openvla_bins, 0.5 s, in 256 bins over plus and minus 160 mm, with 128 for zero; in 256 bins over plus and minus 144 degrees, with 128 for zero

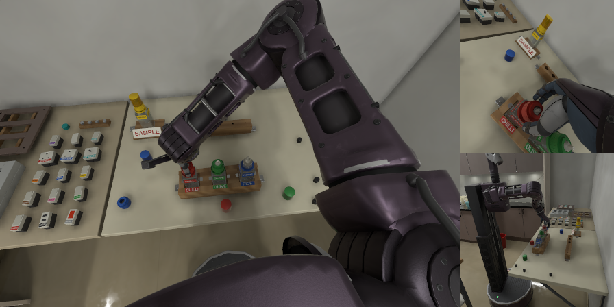R -126 38 582, 6 69 72, -25 -69 68, 44, tips 13 11 105, 20 68 105, 5 68 105, -8 35 48, -18 34 44. Base. Head -19 58. Camera 654, 0 -54 -84

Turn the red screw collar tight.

127 128 127 127 101 86 139 128 128 128 128 128 128 129 128 128 128 127 132 128 127 131 128 128 128 128 128
